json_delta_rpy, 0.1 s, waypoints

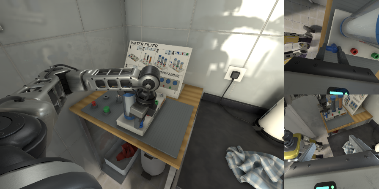R 387 -192 1177, 5 80 -60, 100 0 7, 110. L 355 282 934, -4 16 -99, 98 22 -1, 34. Base. Head 41 35. Camera 107 57 1308, 62 53 -58, 65 -76 0

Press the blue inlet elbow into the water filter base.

{"right": {"position": {"x": -0.2, "y": -0.1, "z": 0.0}}, "left": {"rotation": {"roll": -0.2, "pitch": 0.2, "yaw": 0.0}, "grip": 0.49}, "base": {"forward": 0.0, "left": 0.1, "turn_left": 0.1}, "head": {"pan": -0.2, "tilt": 0.0}}
